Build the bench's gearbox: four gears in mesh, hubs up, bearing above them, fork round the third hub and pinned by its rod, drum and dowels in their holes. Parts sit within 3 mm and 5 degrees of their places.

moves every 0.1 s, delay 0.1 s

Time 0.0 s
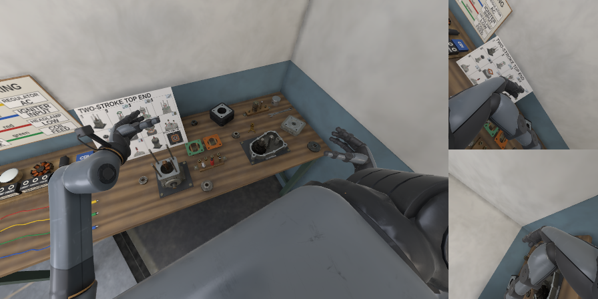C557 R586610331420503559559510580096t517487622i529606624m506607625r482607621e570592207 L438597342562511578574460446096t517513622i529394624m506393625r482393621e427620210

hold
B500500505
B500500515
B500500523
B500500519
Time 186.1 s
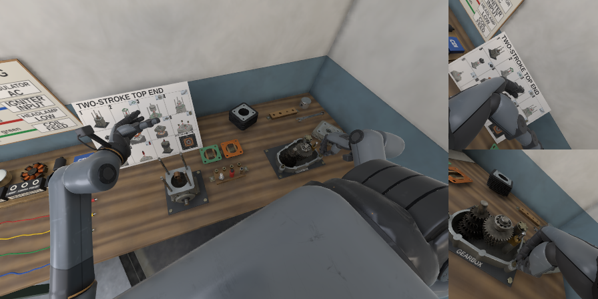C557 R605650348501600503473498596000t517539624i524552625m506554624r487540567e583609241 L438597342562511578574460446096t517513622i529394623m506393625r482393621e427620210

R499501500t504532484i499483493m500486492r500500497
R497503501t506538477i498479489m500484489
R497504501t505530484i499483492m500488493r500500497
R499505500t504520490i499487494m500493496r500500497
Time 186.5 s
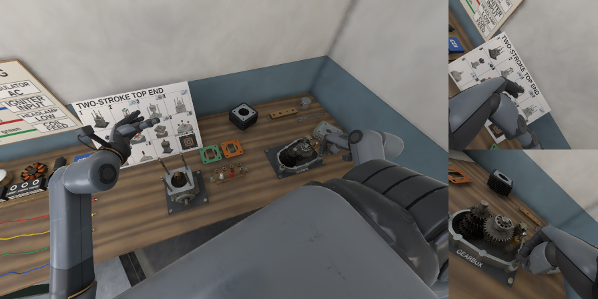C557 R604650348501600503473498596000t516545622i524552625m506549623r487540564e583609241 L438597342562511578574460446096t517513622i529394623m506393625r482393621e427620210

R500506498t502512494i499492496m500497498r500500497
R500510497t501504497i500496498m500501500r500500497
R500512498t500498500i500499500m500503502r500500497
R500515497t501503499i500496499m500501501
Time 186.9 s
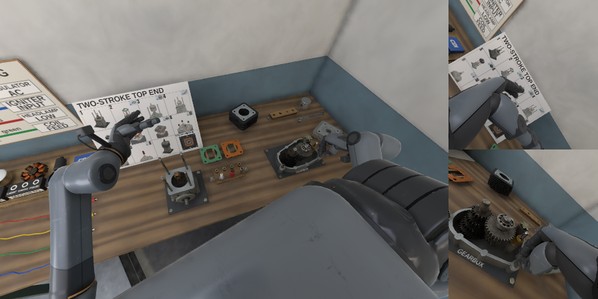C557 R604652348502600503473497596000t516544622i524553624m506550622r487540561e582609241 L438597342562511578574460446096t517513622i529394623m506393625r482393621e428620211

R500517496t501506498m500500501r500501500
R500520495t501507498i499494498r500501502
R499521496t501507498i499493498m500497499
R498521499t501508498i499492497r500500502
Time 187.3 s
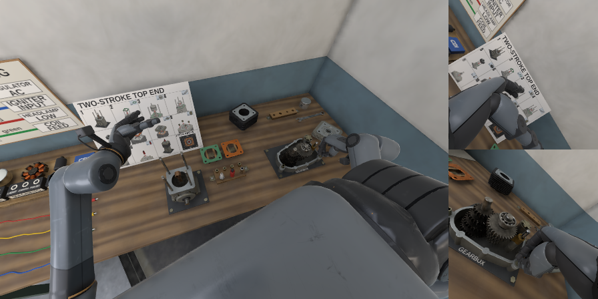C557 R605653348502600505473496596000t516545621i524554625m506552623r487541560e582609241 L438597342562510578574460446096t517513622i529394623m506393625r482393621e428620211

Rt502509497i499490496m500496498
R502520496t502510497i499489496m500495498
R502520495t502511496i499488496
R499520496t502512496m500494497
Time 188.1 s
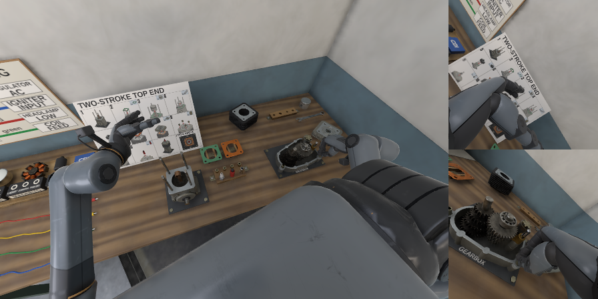C557 R605653348502600505473496596000t516546622i524554626m506552624r487541562e582609241 L438597342562510578574460446096t517513622i529394623m506393625r482393621e428620211

hold
Rt503517492i499485494m500491495
hold
R500516499t503519491i499484493m500490495r500500499
R499509501
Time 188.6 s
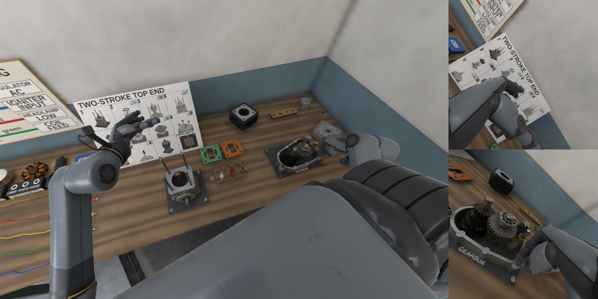C557 R605653348502600505473496596000t516546622i524553626m506552624r487541562e582609242 L438597342562510578574460446096t517513622i529394623m506393625r482393621e428620211

R499504502t504521490i499483493m500489494
R499499502
R500495502t504519491i499485494m500492495
R501492502t502505497i500497498m500502499r500500502
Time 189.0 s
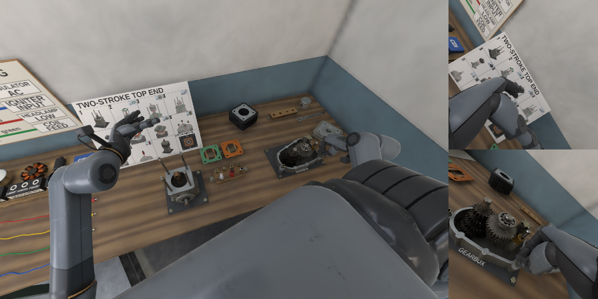C557 R604652347501600503473498596000t516545622i524552625m506550623r487541561e582609241 L438597342562511578574460446096t517513622i529394623m506393625r482393621e427620210

R502494502t501489501i501508499m500512501r500499505
Rt501483502i501514501m500514502r500499505
R501500500t500484502i501511500
Rr500500502
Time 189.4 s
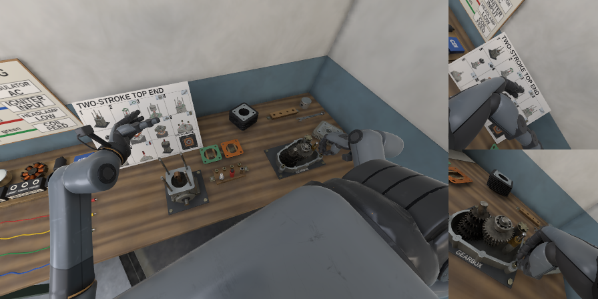C557 R605650348501600503473498596005t517538623i525559625m506560624r487540565e584608241 L438596342562511578574460446096t517513622i529394623m506393625r482393621e427620210

Ri500501499m500502500
hold
hold
hold
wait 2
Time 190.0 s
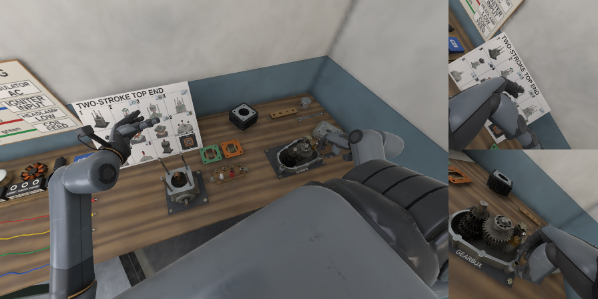C557 R605650348501600503473498596020t517529623i525565625m506565625r487540567e583608241 L438597342562511578574460446096t517513622i529394623m506393625r482393621e427620210

R500494500
R500488500t500497500i500503500m500503500
R499481500502500500500t500491500i501508500m500508500
R497476500504500501500t500488500i501512500m500512500
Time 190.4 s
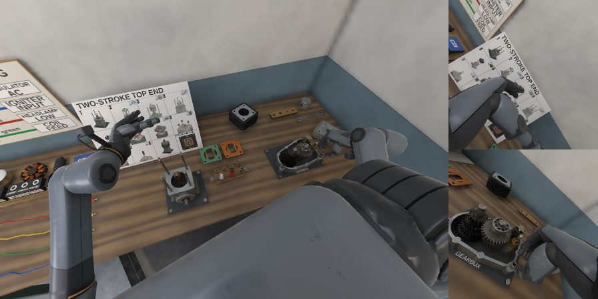C557 R605646348501600503473498596023t517527623i525567625m506567625r487540567e584608241 L438597342562511578574460446096t517513622i529394623m506393625r482393621e427620210

R495473500508500502500e494501494
R492473502510500503500
R490475503511500504500
R488477503512499504500e495497488
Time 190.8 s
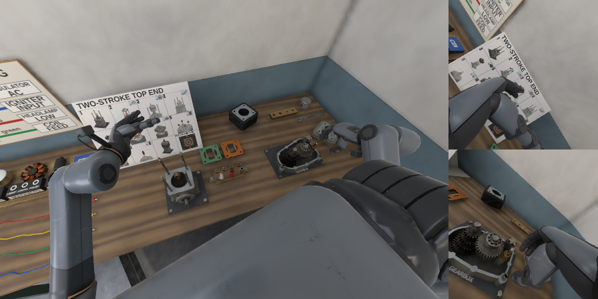C557 R602635349498599515473485595044t517517623i526577625m506578625r487540567e582608239 L438597342562511578574460446096t517513622i529394623m506393625r482393621e427620210

R487478504512499503500e500493485
R485479505512500503500e502491484
R484481505511500503500e504491486
R486484505508500503500e505491489
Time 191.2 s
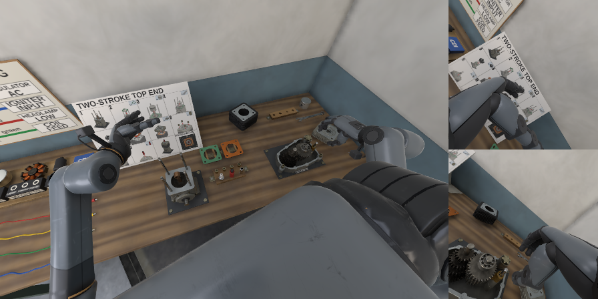C557 R596625351493594533474467591045t516516623i526578625m506578625r487540567e581606233 L438597342562511578574460446096t517513622i529394623m506393625r482393621e427620210

R489488504506500502500e505492493
R493493503504500501500e504494495
R496497502
hold
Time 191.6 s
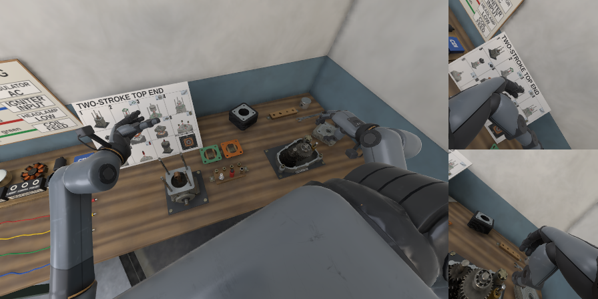C557 R591620353491591540475459588045t516516623i526578625m506578625r487540567e583603229 L438597342562511578574460446096t517513622i529394623m506393625r482393621e427620210

hold
hold
hold
hold
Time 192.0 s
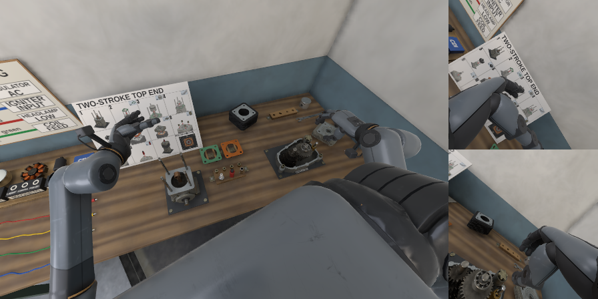C557 R591620353491591540475459588045t516516623i526578625m506578625r487540567e584603229 L438597342562511578574460446096t517513622i529394623m506393625r482393621e427620210

hold
hold
hold
hold
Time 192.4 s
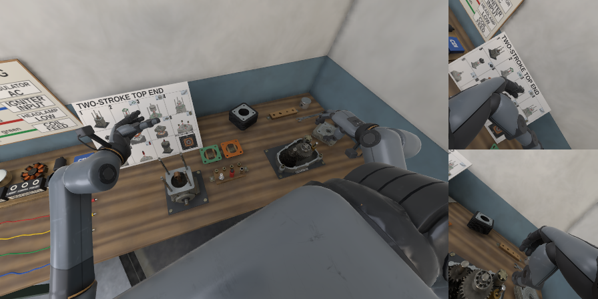C557 R591620353491591540475459588045t516516623i526578625m506578625r487540567e584603229 L438597342562511578574460446096t517513622i529394623m506393625r482393621e427620210

done
